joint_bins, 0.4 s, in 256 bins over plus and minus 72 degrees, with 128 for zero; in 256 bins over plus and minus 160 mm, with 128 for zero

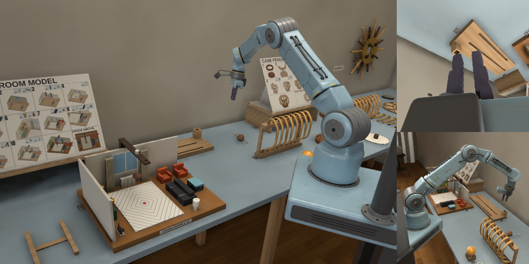R joints 35 49 -16 75 2 74 80, 523 -397 234, 6 15 -99, -39 91 11, 12. Torso joints 588. Base. Camera 177 1079 702, 30 -87 -40, -93 -35 7

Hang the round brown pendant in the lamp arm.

140 147 116 96 133 155 159 41 128 128 128 128
